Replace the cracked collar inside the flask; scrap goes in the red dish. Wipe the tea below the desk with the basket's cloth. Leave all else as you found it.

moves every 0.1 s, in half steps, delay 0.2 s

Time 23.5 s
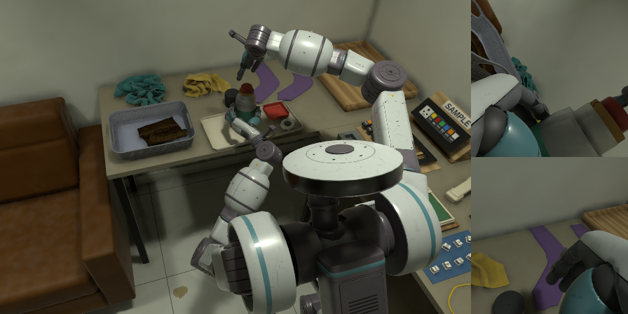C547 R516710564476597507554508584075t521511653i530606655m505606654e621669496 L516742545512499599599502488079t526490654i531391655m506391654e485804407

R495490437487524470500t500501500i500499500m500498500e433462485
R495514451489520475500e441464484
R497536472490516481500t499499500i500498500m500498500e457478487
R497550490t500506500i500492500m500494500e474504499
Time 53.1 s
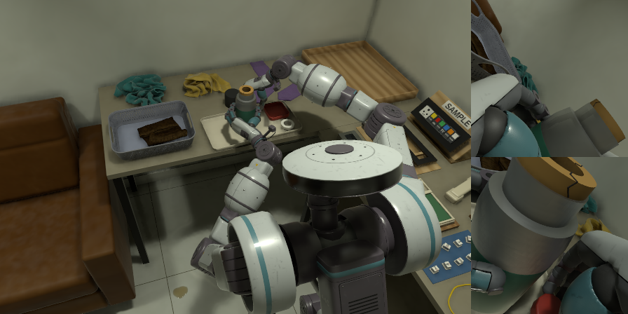C547 R525756568500600500405500532042t521526653i530589655m505588654e641715497 L516742545512499599599502488078t526490654i531391655m506392654e485804407

R496408500500490500500t500490500i500511500m500511500e485458506
R494400495500488500500t500490500i500510500m500511500e481448508
R495398493500486500500m500507500e481448506
R493398489498486500500e479450504
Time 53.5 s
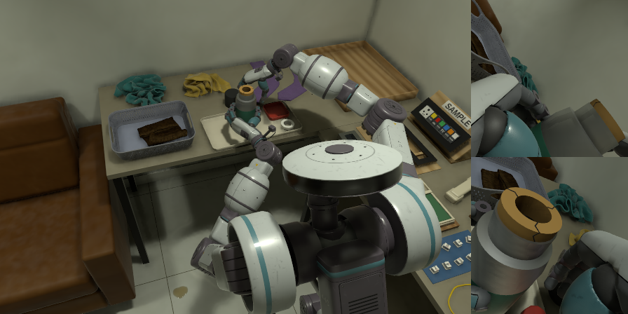C547 R525738568500600500403500526067t521514653i530602655m505602654e638707498 L516742545512499599599502488078t526490654i531391655m506392654e485804407

R490402481498486500500e477454504
R483410468498488500500e484456500
R477424453500488500500
R472448441500488500500
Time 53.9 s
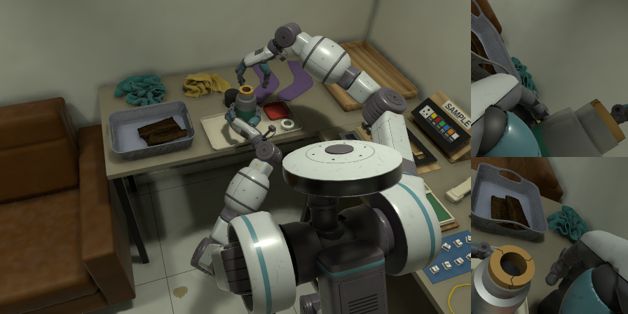C547 R523719564500600500402500517074t521511653i530605655m505605654e634697499 L516742545512499599599502488078t526490654i531391655m506392654e485804407

R469476436498488500500
R475512451498490500500
R485538470498494500500t500504500i500498500m500498500
R495554489498496500500t500507500i500495500m500495500e508522501
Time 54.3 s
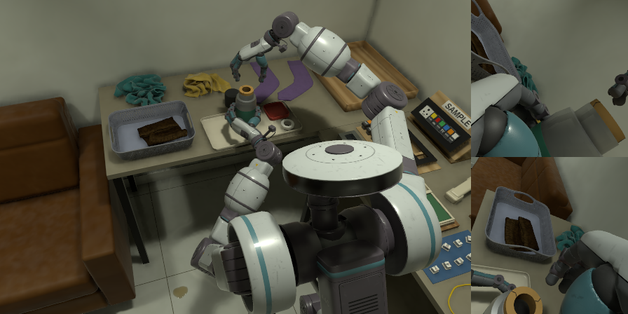C547 R518709551500600500400500509074t521511653i530605655m505605654e634695499 L516742545512499599599502488078t526490654i531391655m506392654e485804407

R498550500t500510500i500492500m500492500
R498530502t500511500i500490500m500490500
R500514502t500510500i500489500m500489500
Rt500497500i500489500m500489500
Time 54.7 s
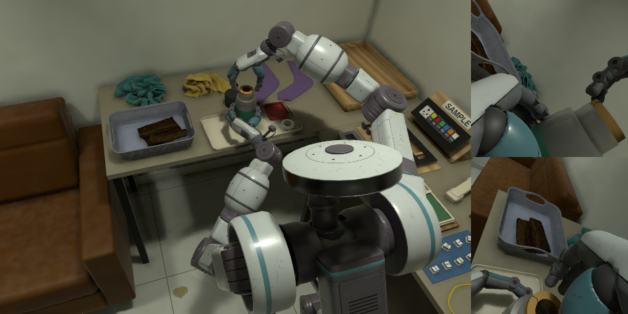C547 R516719548500600500400500506056t521520653i530597655m505597654e635700499 L516742545512499599599502488078t526490654i531391655m506392654e485804407

Rt500499500i500499500m500501500
Rt501507499i500498499m501502499
Rt501515498i500497498m501501499
Rt501516498i499493499m500497499
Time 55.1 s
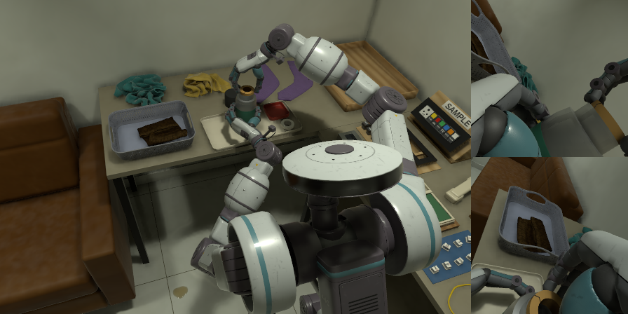C547 R516719548500600500400500506054t521518653i530592655m505592654e636700499 L516742545512499599599502488078t526490654i531391655m506392654e485804407

Rt501513498i499491499m500496499
Rt501513498i499489499m500494499
hold
R498500504
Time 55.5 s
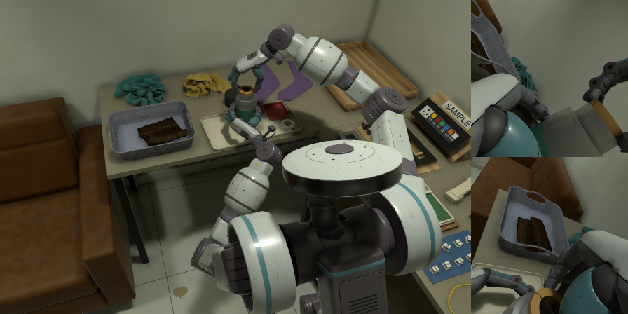C547 R517719548500600500400500506051t521522653i530594655m506593654e636700499 L516742545512499599599502488078t526490654i531391655m506392654e485804407

R498486504
R502470504500502500500
R513466509500504502500
R530476521502508504500
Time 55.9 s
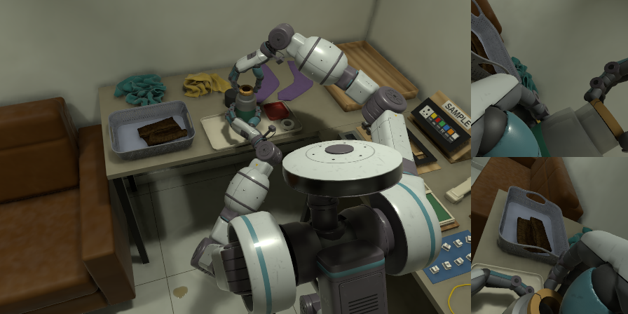C547 R516717549500600500400500506051t521521653i530593655m506592654e635698499 L516742545512499599599502488078t526490654i531391655m506392654e485804407

R554500538503512508500e553506490
R571524548503514510500e570520485
R583544553501514510500e574534482
R583556553501516510500e575544478
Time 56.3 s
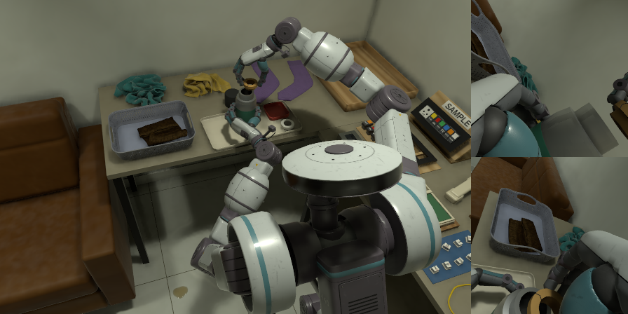C547 R524713554496600502401495513051t521521653i530593655m506592654e644699497 L516742545512499599599502488078t526490654i531391655m506392654e485804407

R577564550503516510500e573544476
R572574546503516512500
R562584541503516512500
R552594536503518510500
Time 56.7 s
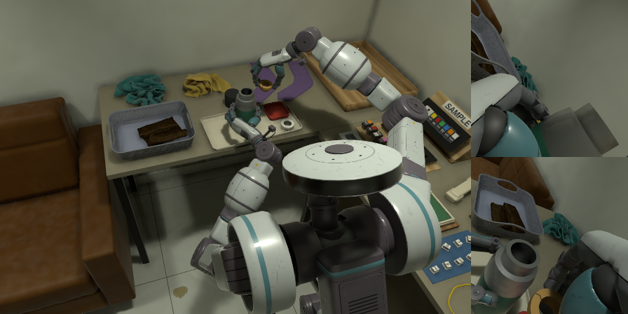C547 R543727565487599504404486526051t521521653i530593655m506592654e659709492 L516742545512499599599502488078t526490654i531391655m506392654e485804407

R539602526503518510500e552550469
R528606517505516511500e548548469
R515600510503514510500e535546474
R506588503501510506500e522540480
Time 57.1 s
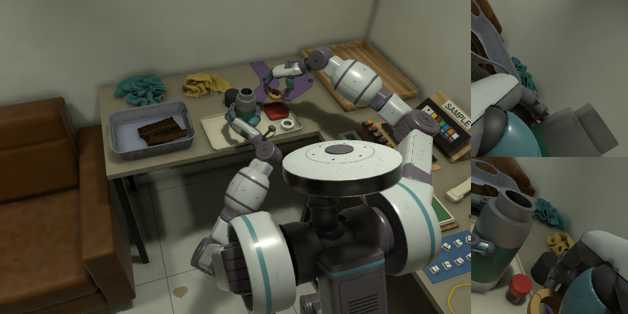C547 R551744570480598508409479536051t521521653i530593655m506592654e670720486 L516742545512499599599502488078t526490654i531391655m506392654e485804407

R502564502
R500542502
R498520502
R498508502
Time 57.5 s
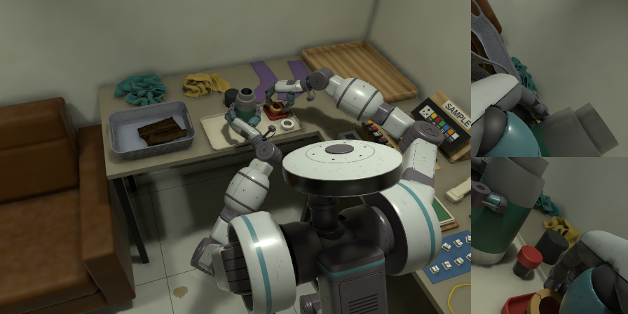C547 R552761571477597511412475541051t521521653i530593655m506592654e673726484 L516742545512499599599502488078t526490654i531391655m506392654e485804407

hold
hold
Rt500507499i500495499m500498499
R500500502t501500500i500499500m500499500
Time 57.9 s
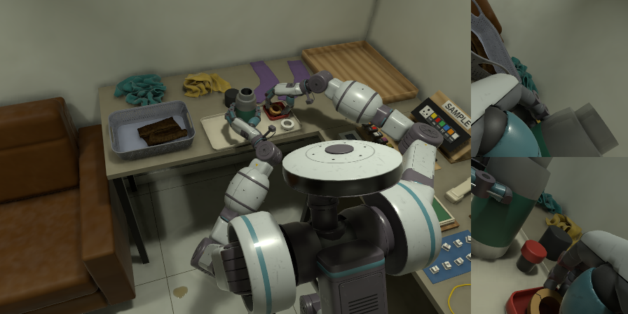C547 R552762571477597511412475541051t521521653i530593655m506592654e673727484 L516742545512499599599502488078t526490654i531391655m506392654e485804407

Rt500499500i500501500m500501500
Ri500501500
Ri500501500m500502500
R498498504t500499500i500501500
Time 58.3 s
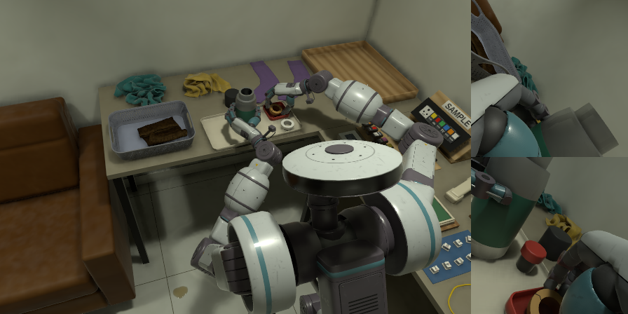C547 R552761571477597511412475541054t521519653i530594655m506593654e673727484 L516742545512499599599502488078t526490654i531391655m506392654e485804407

R500482504t500495500i500505500m500505500
R500464502500498500500t500498500i500503500m500502500
R505456494500488496500t500496500i500505500m500504500
R510460485499478490500t500495500i500506500m500507500
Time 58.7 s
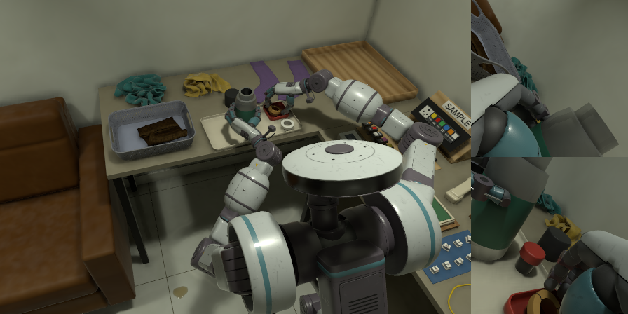C547 R552758571477597511412475541060t521517653i530598655m506597654e673725484 L516742545512499599599502488078t526490654i531391655m506392654e485804407

R517470476498472486500t500492500i500508500m500509500
R522478468496470483500t500495500e495474508
R524488464496470483500e500476504
R526490463496470485500e502480502
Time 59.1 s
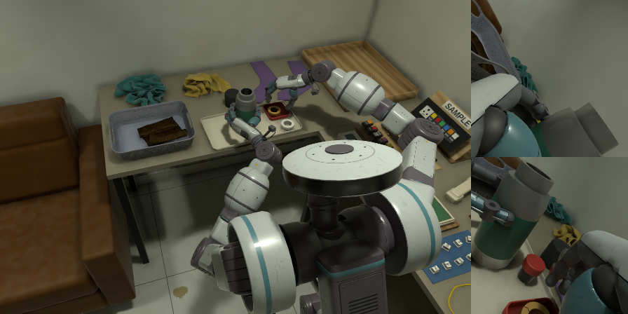C547 R555750567483598507405482526074t521510653i530605655m505605654e672721485 L516742545512499599599502488078t526490654i531391655m506392654e485804407

R526498461496470485500
R526498461496470485500
R522502464496472485500
R519502470495476487500
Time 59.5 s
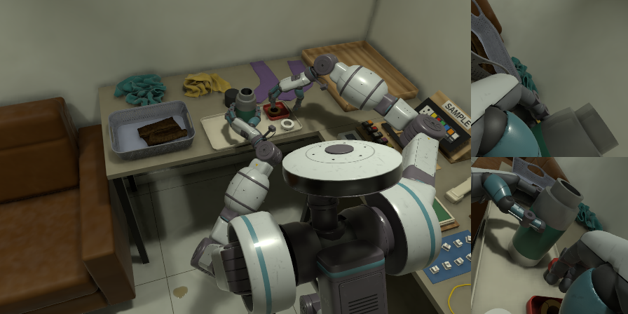C547 R562748557493600502400493502077t521509653i530607655m505607654e672718486 L516742545512499599599502488078t526490654i531391655m506392654e485804407

R512504483497486492500
R504504496498494496500
R500504502
hold
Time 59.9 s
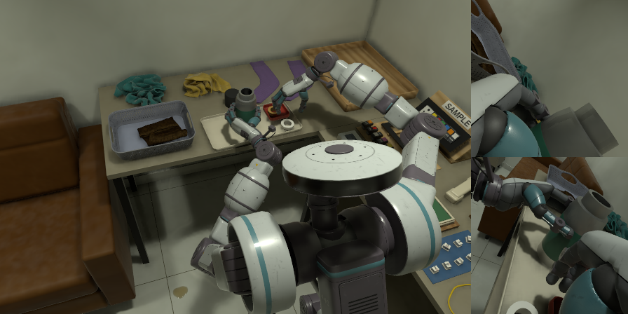C547 R565748552499600501400499491077t521509653i530607655m505607654e672717486 L516742545512499599599502488078t526490654i531391655m506392654e485804407

R498506500
R497520492
R496538485498502498500
R497556488e509516493
